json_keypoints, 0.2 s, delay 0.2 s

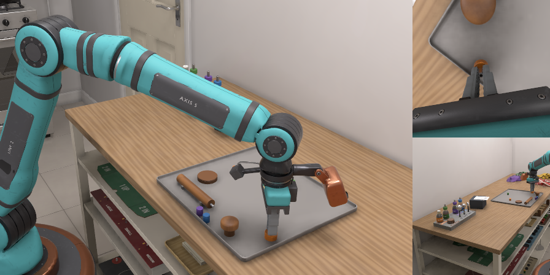R 680 -480 36, 0 0 -100, 30 95 0, 8. Base. Camera 275 -1255 680, 28 86 -44, 95 -30 0
{"arm": {"points": [680.1, -480.2, 155.8, 675.4, -493.8, 35.9, 684.0, -466.7, 35.8]}, "base": [0.0, 0.0, 0.000]}

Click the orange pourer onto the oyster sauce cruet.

{"arm": {"points": [685.2, -405.5, 197.2, 681.9, -415.5, 77.2, 688.1, -395.9, 77.2]}}
